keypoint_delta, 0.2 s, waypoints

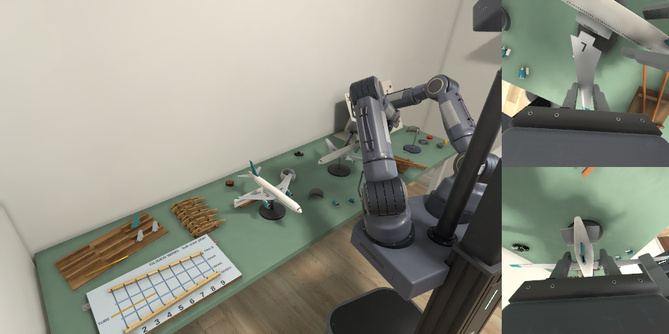R 469 742 1341, -49 79 -37, 61 0 -80, 55. L 515 735 1219, -16 98 7, 52 2 85, 27. Base. Camera 848, -1 53 85, 100 1 0

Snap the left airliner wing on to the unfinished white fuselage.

R498502498 L498501502495500492505501509 B500500500
